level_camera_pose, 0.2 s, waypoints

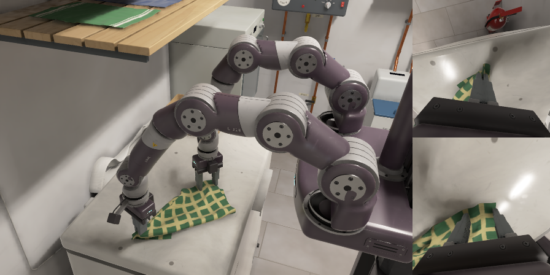R 21 796 928, 1 100 -2, 89 0 45, 51. L -172 760 686, 0 100 7, -76 -5 65, 2. Base. Camera 812, 1 54 84, 100 -2 0
R505699482501600498589500545051 L457690421500600507424495565002 B500500500

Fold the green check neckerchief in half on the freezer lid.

R505700482 L457690421500600507424495565000
